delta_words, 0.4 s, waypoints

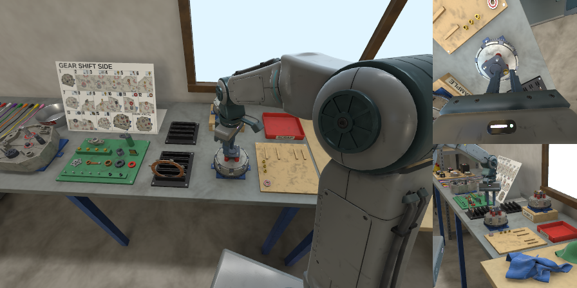R 41 488 444, 0 100 0, -51 0 -86, 21. Base. Head 21 46. Camera 617, 0 72 69, 100 0 0

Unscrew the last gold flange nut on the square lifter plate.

R left 3 cw 2 E499500
